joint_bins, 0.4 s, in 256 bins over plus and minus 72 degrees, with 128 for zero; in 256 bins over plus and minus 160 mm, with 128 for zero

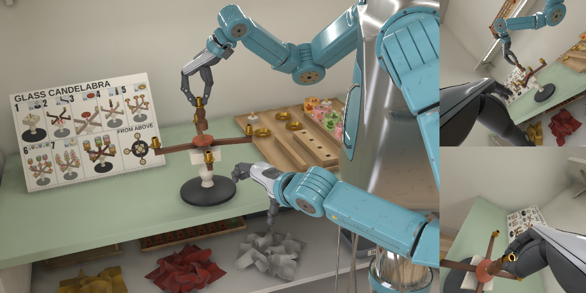R joints 43 25 -31 113 21 -102 40, 508 -186 281, 0 0 -100, 100 -6 0, 10, tips 15 34 125, 24 59 126, 6 59 125. L joints -24 29 -13 133 45 -32 -27, 325 114 173, 39 -37 -84, -62 57 -54, 96, tips 15 12 123, 21 -106 124, 4 -106 125. Torso joints 418. Base. Camera 171 1050 763, 21 -87 -44, -98 -19 -8

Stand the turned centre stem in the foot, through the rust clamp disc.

128 128 128 128 128 128 128 0 128 128 128 128 128 128 128 128 128 128 128 128 128 128 128 128 255 128 128 128 128 128 128 128 128 128 128 128 128 128
